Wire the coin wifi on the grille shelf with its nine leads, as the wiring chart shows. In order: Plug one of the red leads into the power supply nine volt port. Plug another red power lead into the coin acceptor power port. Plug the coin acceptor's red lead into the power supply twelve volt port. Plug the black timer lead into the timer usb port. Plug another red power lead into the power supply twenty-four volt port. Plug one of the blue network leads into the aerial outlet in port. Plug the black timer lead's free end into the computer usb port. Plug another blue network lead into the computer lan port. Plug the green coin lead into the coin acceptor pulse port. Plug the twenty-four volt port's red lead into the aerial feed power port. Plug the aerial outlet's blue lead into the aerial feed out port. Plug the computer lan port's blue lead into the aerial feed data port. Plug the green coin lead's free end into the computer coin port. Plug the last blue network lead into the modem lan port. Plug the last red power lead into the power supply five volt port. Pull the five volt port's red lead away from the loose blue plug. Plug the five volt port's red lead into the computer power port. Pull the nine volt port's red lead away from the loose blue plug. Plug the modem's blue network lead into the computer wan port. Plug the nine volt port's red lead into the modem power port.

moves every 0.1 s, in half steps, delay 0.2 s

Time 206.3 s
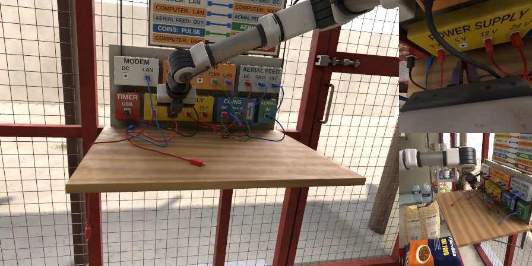C515 R481545455486568572598500519012e570467400

hold
hold
hold
hold
hold
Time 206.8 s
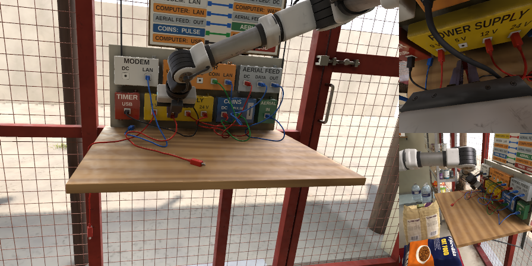C515 R481545455486568572598500519012e570467400

hold
hold
hold
hold
hold
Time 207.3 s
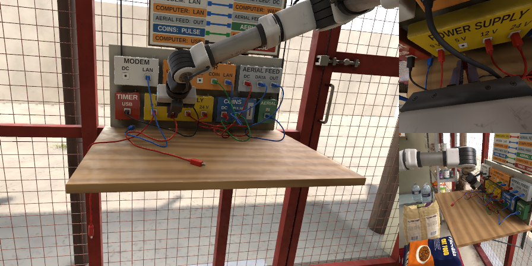C515 R481545455486568572598500519012e570467400

hold
R500496508
R498494515
R496496520
R496498520
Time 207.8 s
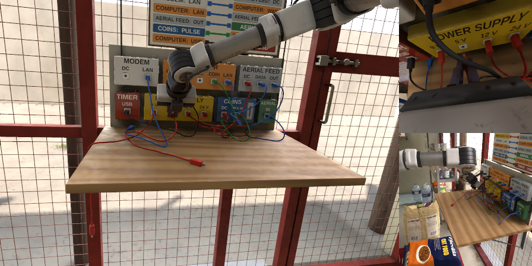C515 R481544456486568572598500519012e570467400

R495500521
R496500520
R498500513
hold
hold
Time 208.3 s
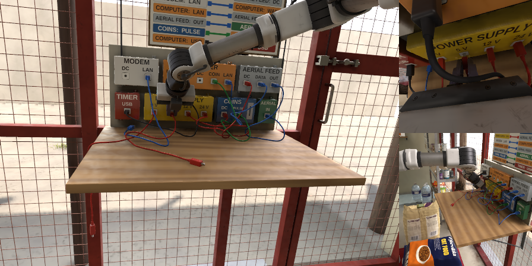C515 R480544461487569571598500519012e569468400

hold
R498496510
R498498513
R498498515
R496498517
hold
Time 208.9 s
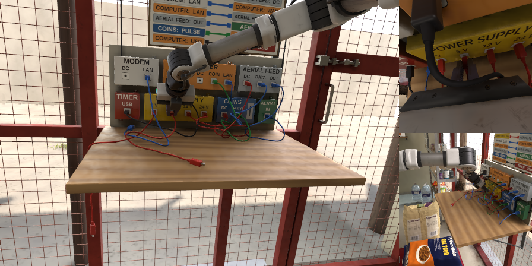C515 R480544462487569571598500518012e569468400

hold
hold
R500498503
R500498497
hold
hold
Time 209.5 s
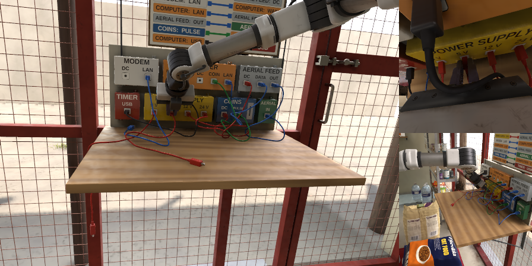C515 R480544463487568572598500518012e568468401

R500498497501500501510
hold
hold
hold
hold
hold
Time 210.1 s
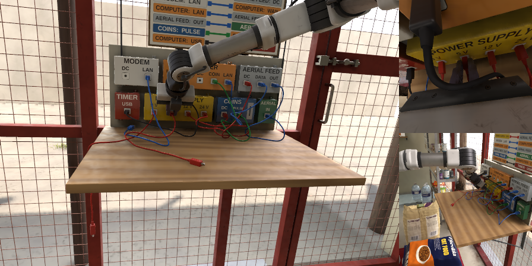C515 R480544463486568572598500518020e569468401

R501500499
R502486485
R506470468e511468498
R509456454e513458496
R511448447e524458494
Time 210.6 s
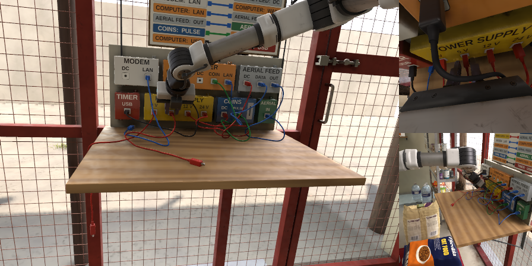C515 R480542460486568572598501519022e569468400

R511444441
R509444438
R495452429499498499500
R474464421499496499500
R443490416499492499500e452492503
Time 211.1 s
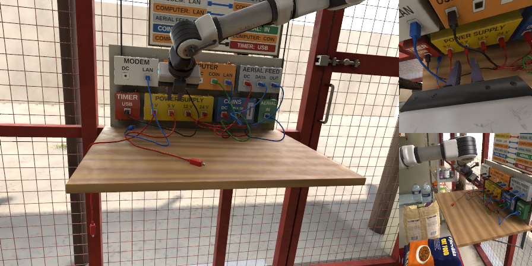C515 R483528444486567573598500519022e575456399

R416518416496490498500e423510507
R404534420496488498500e412526507
R403540429496488498500e411534503
R416554460496490498500e421542499
R429568499497492500500e435552497
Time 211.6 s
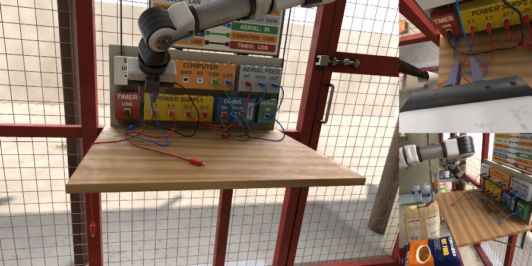C515 R464530422480569569596500528022e561456400

R450574534e456552496
R470570554
R485554552
R491536538
R496518520
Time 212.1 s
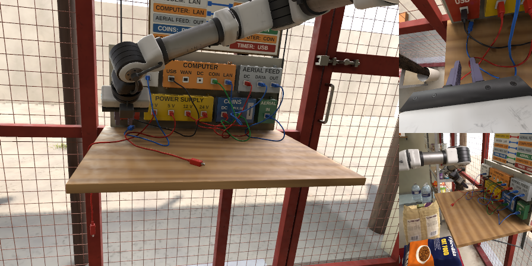C515 R449547427478571567595500532022e545469399

R500506508
R500500503
hold
hold
R495510515500504500500
R493524531500508500500
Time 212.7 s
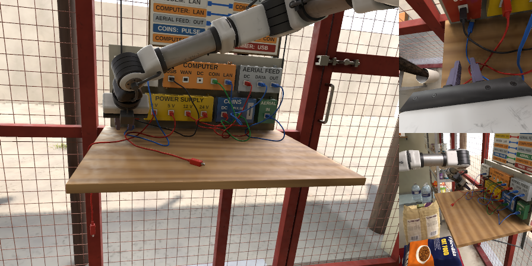C515 R448551431477571567595500532022e544473399

R491532541500510500500
R489534542500510500500
R491528535500508500500
R495522524
R497512511
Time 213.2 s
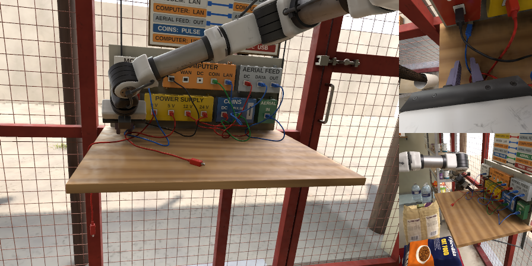C515 R446557439482571568597500525022e539478397

R500510508
hold
hold
R500506503500500500478
R500500500
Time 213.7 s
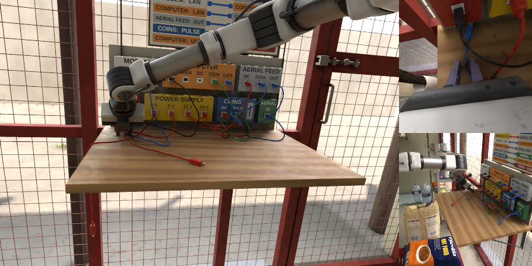C515 R445558441483571569597500524022e537480396

hold
R500500500
hold
hold
hold
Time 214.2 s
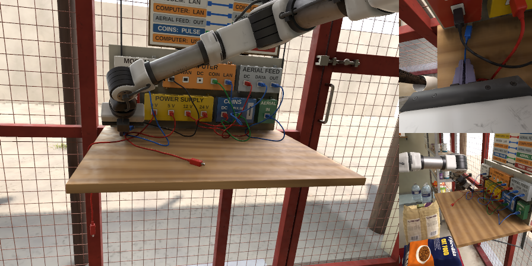C515 R445558441483571569597500523003e537480396

hold
R498490483500506500500
R495478467500512500500
R491472454500518500500e471486491
R488476448500520500500e462484488
R485486441500520500500e456496484
R485496436499520499500
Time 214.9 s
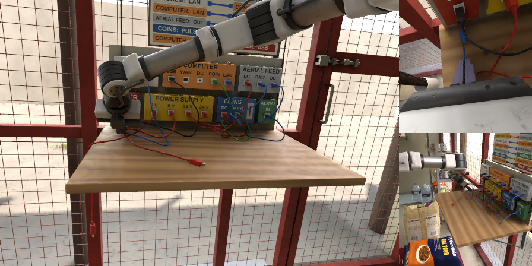C515 R444555435489571570599500516003e534478396

R484504434499518499500
R484508434501516499500
R485512436501516499500
R487516441500512500500
R491518454500508500500
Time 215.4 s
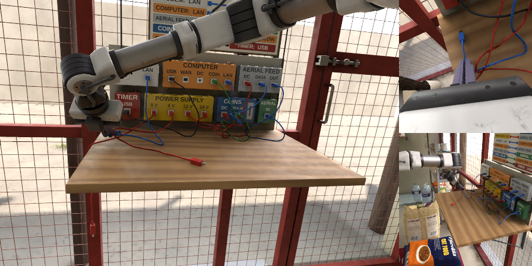C515 R440554418501571571600500499003e523480390

R497520467
R500514482
hold
hold
hold
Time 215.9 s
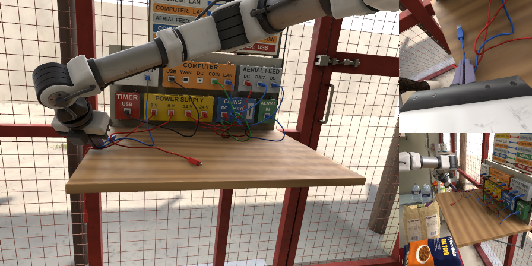C515 R438558407506570571600500492003e516484386

hold
hold
hold
hold
hold
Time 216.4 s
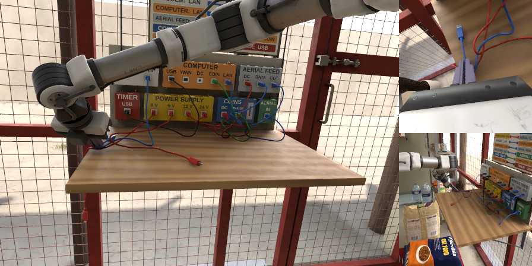C515 R438558407506570571600500492003e516484386

hold
hold
hold
hold
hold
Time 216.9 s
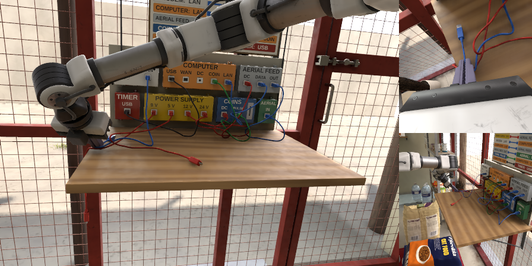C515 R438558407506570571600500492003e516484386

hold
hold
hold
hold
hold
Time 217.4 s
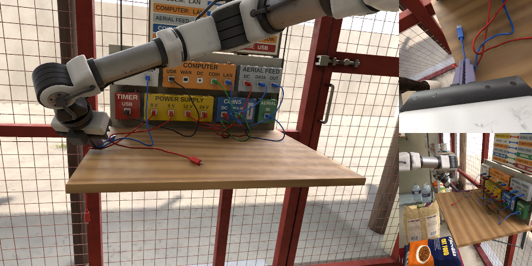C515 R438558407505570571600500492003e516484386

hold
hold
hold
hold
hold
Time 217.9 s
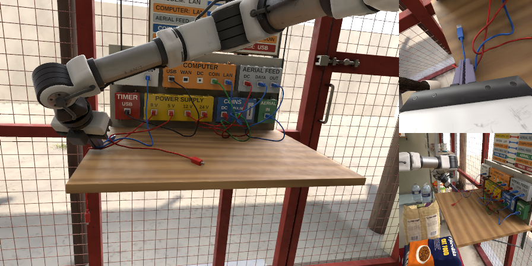C515 R438558407506570571600500492003e516484386

hold
hold
R500500500499500501540
R500500500499500501540
R500500500500500500540
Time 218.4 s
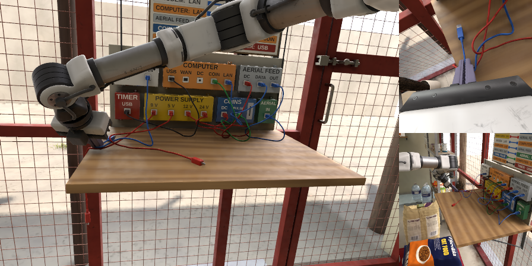C515 R438558407505570571600500492003e516484386

R501500499500500500533
hold
R500500500
R499498499
R499482496
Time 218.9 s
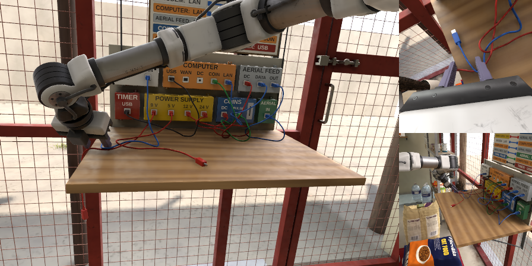C515 R438558407505571571600500493045e517484387

R499464490499496499500
R495460486486476499500
R495468483472452499500
R496482487462434494500
R499498487458424489500
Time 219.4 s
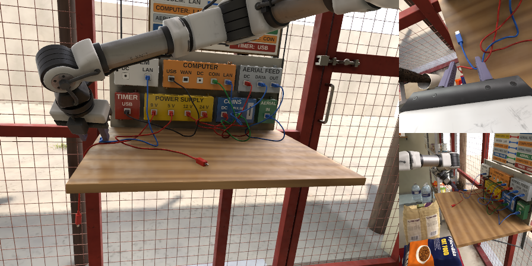C515 R437551404497576565600500505045e520480389

R501502489460420482500
R506504489464418478500
R515502489471418477500
R523500493480416478500
R530498494487412480500
